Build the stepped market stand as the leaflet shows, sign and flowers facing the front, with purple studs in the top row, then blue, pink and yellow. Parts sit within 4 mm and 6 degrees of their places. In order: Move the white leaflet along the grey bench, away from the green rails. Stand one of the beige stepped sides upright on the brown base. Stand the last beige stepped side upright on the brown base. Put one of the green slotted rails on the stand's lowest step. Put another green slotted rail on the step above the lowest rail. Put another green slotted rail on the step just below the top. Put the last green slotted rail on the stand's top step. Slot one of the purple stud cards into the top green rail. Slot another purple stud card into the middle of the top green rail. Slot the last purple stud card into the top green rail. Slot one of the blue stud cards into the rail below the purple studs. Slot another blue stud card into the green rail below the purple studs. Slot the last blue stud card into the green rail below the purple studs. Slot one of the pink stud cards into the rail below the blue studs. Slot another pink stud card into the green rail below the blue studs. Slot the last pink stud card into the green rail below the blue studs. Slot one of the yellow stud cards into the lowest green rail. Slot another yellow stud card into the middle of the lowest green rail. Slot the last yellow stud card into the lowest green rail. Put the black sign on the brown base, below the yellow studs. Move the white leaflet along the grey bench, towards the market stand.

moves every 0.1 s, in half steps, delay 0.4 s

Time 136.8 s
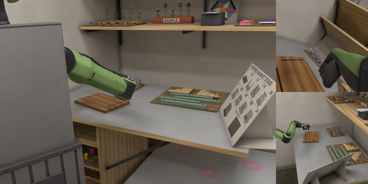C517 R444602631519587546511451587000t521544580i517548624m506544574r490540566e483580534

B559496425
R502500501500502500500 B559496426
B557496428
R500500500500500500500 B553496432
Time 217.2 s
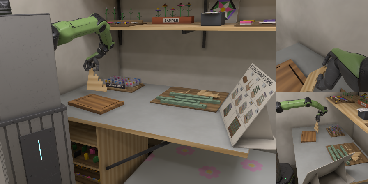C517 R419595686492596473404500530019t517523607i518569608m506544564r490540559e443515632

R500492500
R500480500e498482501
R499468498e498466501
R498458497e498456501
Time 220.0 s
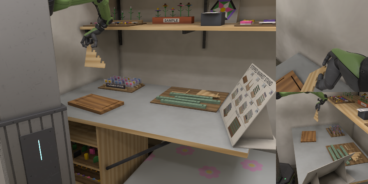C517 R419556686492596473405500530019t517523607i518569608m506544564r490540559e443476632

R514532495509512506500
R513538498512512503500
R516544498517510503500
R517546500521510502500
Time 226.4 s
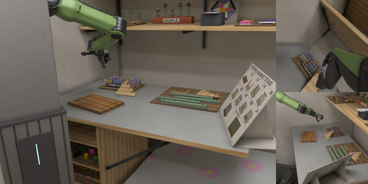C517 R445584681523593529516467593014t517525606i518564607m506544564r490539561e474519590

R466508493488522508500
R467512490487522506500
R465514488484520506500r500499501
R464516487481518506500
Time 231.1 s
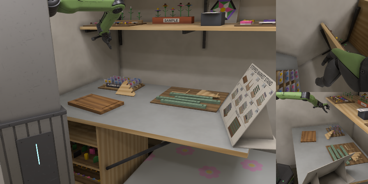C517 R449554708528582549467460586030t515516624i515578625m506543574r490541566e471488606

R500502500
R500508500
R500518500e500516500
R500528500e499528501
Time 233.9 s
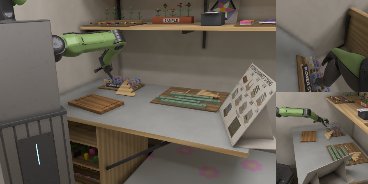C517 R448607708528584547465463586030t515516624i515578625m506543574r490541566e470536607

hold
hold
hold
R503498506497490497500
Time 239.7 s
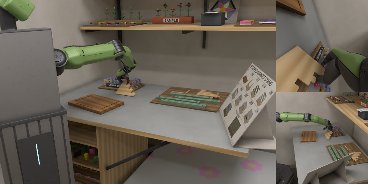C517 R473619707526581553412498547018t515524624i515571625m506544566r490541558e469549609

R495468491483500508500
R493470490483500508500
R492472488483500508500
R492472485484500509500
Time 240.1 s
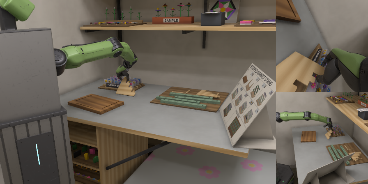C517 R473614706521587544412498547018t515524624i515571625m506544564r490542557e466546612

R491472484484500509500
R491474484483500508500
R490476482483500508500
R488478481484500509500
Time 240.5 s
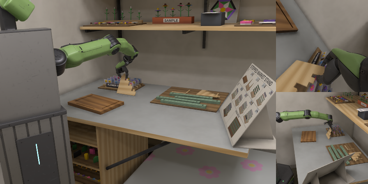C517 R471608704515593532412498547018t515524624i515571625m506544563r490542556e462543615

R490480480485500508500
R490482480485500508500
R488482478484500509500
R488480478485500508500
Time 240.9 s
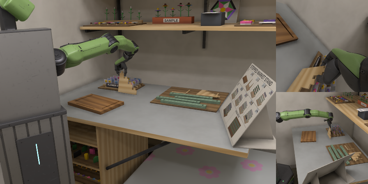C517 R469603700509598520412498547018t516525624i515570625m506544563r490542556e460541617

R488478481487498506500
R491480484488500505500
R494484487490500504500
R495490491494500503500
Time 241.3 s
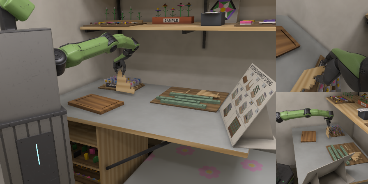C517 R466599695503600509412498547018t516525624i515571625m506544563r490542556e459540618

R496492496496500501500
hold
R499498499
hold
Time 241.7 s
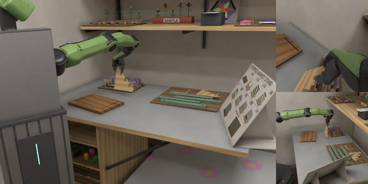C517 R465595691499600501412499547018t516525624i515571625m506544563r490542556e457539619

hold
Rt499509498r500500502
hold
hold
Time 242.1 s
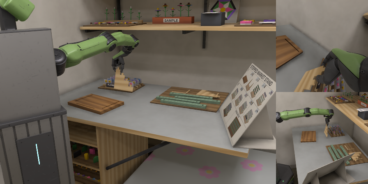C517 R464594691499600500412499547018t516525624i515571625m506544563r490542556e457539619

Rt501509498r500499501
Rr500499501
hold
hold
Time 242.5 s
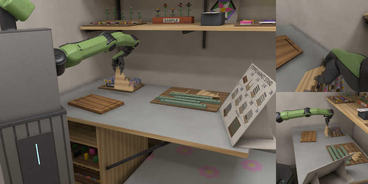C517 R464594691499600500412499547018t514525624i515571625m506544563r490542558e457539619

hold
hold
R496500498499500501500
R490500498497502503500
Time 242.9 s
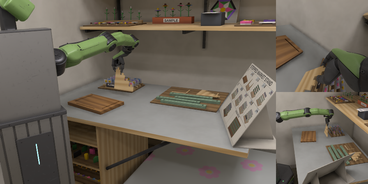C517 R464594691499600500412499547018t515524624i515571625m506544563r490541559e457539619

R483500499494504503500
R476498500493504504500
R469500501491506505500
R463500501488508505500
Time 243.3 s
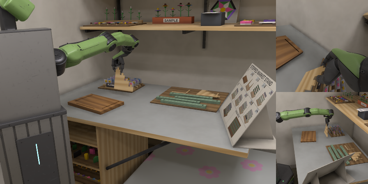C517 R464594691498600499412499547018t515524624i515571625m506544563r490541559e457539619

R459500502486510505500
R456502505486512505500
R453502507488514505500
R453502510488514505500
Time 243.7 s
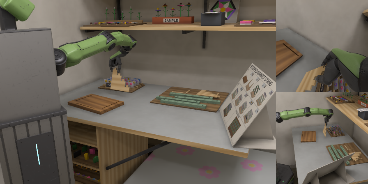C517 R458595691494600493414499551018t515524624i515571625m506544563r490541559e456538620

R451502512489516502500
R453502513490518501500
R454502515490518501500
R454502515493518501500
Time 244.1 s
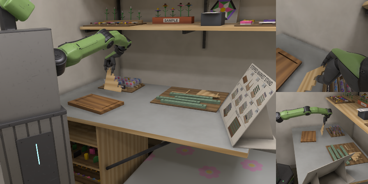C517 R448595692490598484419501559018t515524624i515571625m506544563r490541559e454535621

R454504515493518501500
R455504516494520500500
R455504519494520500500
R455504519497520500500
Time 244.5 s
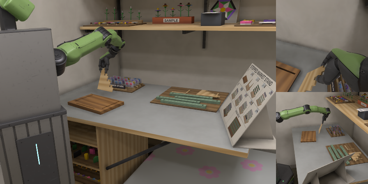C517 R437596694486596477427506569018t515524624i515571625m506544563r490541559e450532622

R454504517497520500500
R457504518497520500500
R457504518499520501500
R455504519501522501500
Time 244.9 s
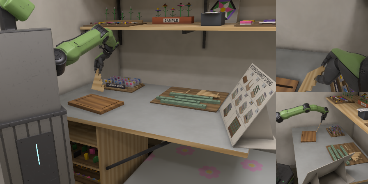C517 R427597698483595475438509578018t515524624i515571625m506544563r490541559e446530624

R456502520501522501500
R458502519501522501500
R457504518503522503500
R457504518503520503500
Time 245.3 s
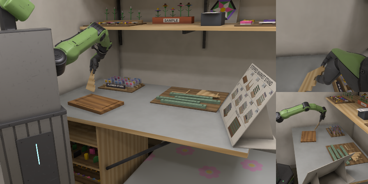C517 R417598702478595476451511587018t515524624i515571625m506544563r490541559e442527625

R461502516504518502500
R468500515504516502500
R475500511503514503500
R480500507503512503500
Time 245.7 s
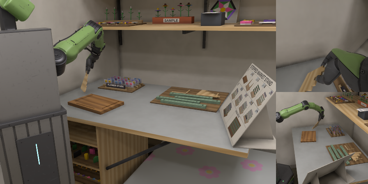C517 R408599707473595481466509594018t515524624i515571625m506544563r490541559e438524627

R486500505503508503500
R490500504
R494498503501502501500
hold
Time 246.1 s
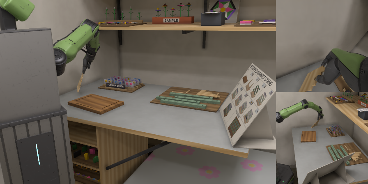C517 R401599710470595487477506597018t515524624i515571625m506544563r490541559e433522628

R500500500500500500500
hold
R499498499
R499492499e500494500
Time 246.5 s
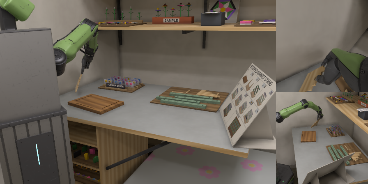C517 R399599711469594489480505598018t515524624i515571625m506544563r490541559e432521628

R500482500e500484500
R500472500e500472500
R499462499e501462499
R500452497e501456499
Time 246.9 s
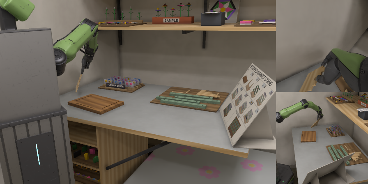C517 R399599711469594489480505598018t515524624i515571625m506544563r490541559e432521628

R500444497e503454497
R501448499e501454499
R500452500e500456500
R499454499e500456500
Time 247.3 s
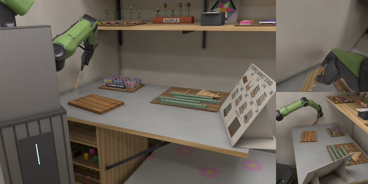C517 R399592711469594489480505598018t515524624i515571625m506544563r490541559e432516628

R499454499e500456500
R500456497e500456500
R500454497e501456499
R500454497e500456500
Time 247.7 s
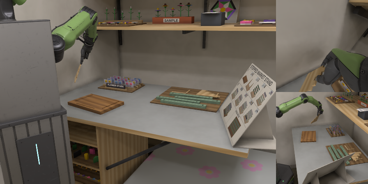C517 R399581711469594489480505598018t515524624i515571625m506544563r490541559e432505628

R500452500e500456500
R500454500e500456500
R499454499e500456500
R500456497e501456499
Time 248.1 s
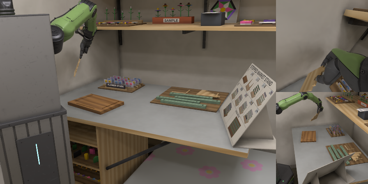C517 R399571711468594489480505598018t515524624i515571625m506544563r490541559e432495628

R500454497e501456499
R499458499e500458500
R499468499e499460501
R499480499e499474501
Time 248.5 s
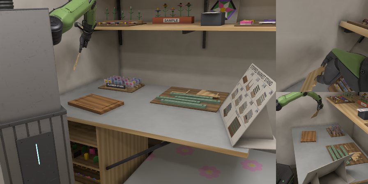C517 R399561711469594489480505598018t515524624i515571625m506544563r490541559e432485628

hold
hold
hold
hold
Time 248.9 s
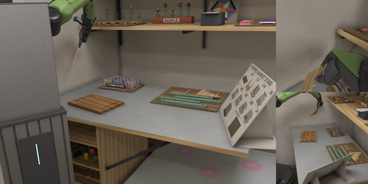C517 R399553711469594489480505598018t515524624i515571625m506544563r490541559e432476628

R500496500
R500498500
R503502497
R506508495503498500500
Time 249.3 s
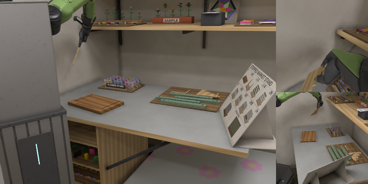C517 R399553711469594489480505598018t515524624i515571625m506544563r490541559e432475628

R510512493504498499500
R512518492504498499500
R515522489504498499500
R516526485507496499500
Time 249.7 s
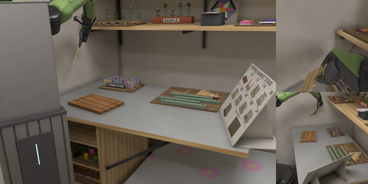C517 R399553710469594489480505598018t515524624i515571625m506544563r490541559e432475628

R521532481509496498500
R522538477511496498500
R522538477513496496500
R521536476513496496500
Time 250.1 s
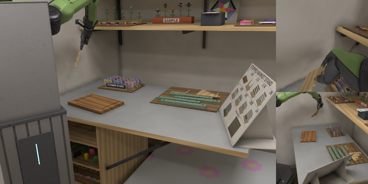C517 R402558708470595492478501598018t515524624i515571625m506544563r490541559e436476627

R520538474514498495500
R520538471516498494500
R519536470519498494500
R519534467520500493500
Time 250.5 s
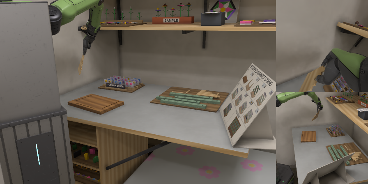C517 R407566704472596500475493597018t515524624i515571625m506544563r490541559e444480624

R516532467522504491500
R513528467522506491500
R512520468522510488500
R511514471521512487500
